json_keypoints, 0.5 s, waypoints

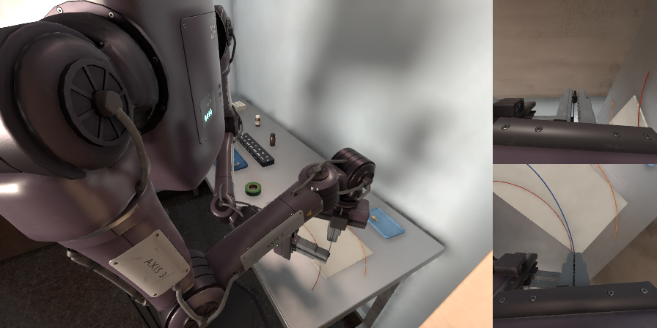R 390 34 918, 1 2 -100, 97 -23 0, 0. L 363 -14 903, 91 -42 0, 5 11 -99, 8. Base. Camera 242 -362 1407, -12 81 -58, 99 13 -3
{"right": {"points": [389.5, 32.1, 1038.1, 380.5, 36.5, 918.1, 400.3, 31.9, 918.2]}, "left": {"points": [254.2, 36.1, 903.1, 363.8, -12.7, 889.0, 362.4, -15.8, 917.0]}, "base": [0.0, 0.0, 0.000]}

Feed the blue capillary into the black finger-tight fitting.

{"right": {"points": [387.8, 25.5, 1037.9, 377.1, 31.1, 918.0, 400.1, 25.4, 918.0]}, "left": {"points": [254.2, 36.3, 903.1, 363.6, -13.0, 893.0, 362.6, -15.1, 913.0]}, "base": [-0.2, 0.0, 0.000]}
